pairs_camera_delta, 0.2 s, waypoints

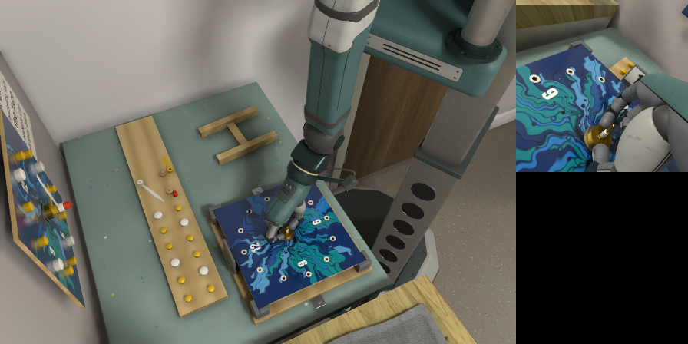R 60 132 902, 9 70 71, -81 47 -35, 8, tips 13 30 106, 19 63 108, 7 44 66. Base. Camera 840, -1 -60 -80

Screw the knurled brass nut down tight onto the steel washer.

position x=+1 y=+1 z=+1 rotation rx=-12.7 ry=+15.7 rz=+9.5 grip=-8 thumb thumb_x=+5 thumb_y=+13 thumb_z=-6 index index_x=+1 index_y=-14 index_z=-8 middle middle_x=+0 middle_y=+1 middle_z=-3 | base forward=+0 left=+0 turn_left=+0.0
